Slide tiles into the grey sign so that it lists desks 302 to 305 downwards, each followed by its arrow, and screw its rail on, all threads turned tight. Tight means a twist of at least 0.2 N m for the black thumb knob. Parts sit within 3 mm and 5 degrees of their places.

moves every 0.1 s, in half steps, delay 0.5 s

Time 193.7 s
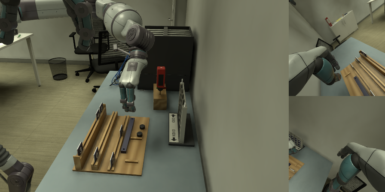C529 R461526346500600500600500493119t521486652i530630654m506630655e334469288 L485611429501600495523504597014t521459653i530425655m506425654e437537550

L457516482502538501500
L458518483502538501500e514512466
L458518483503538500500e515506462
L458516483503538500500e514506463
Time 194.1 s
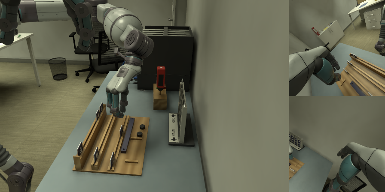C529 R461526346500600500600500493119t521486652i530630654m506630655e334469288 L476614425501600496551503586014t521459653i530425655m506425654e440540544

L455516483503538500500e514510459
L455516483502538501500e514510459
L458514483502538501500e514506456
L458518483503538500500e514508456
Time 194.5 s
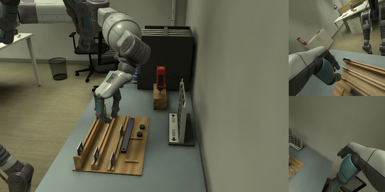C529 R461526346500600500600500493119t521486652i530630654m506630655e334469288 L468617422500600497570503571014t521459653i530425655m506425654e443543539

L458516483503538500500e512506455
L457518482503540500500e512508452
L458516483503538500500e512506452
L458522483503538500500e511508454
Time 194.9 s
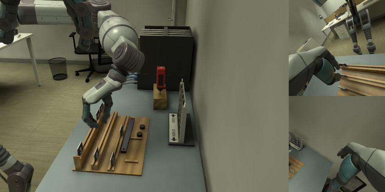C529 R461526346500600500600500493119t521486652i530630654m506630655e334468288 L459620418500600497588502548014t521459653i530425655m506425654e445545531

L460526484501536498500e508510454
L466530486500532500500e505514457
L472536490502524501500e504518463
L483534493502514501500
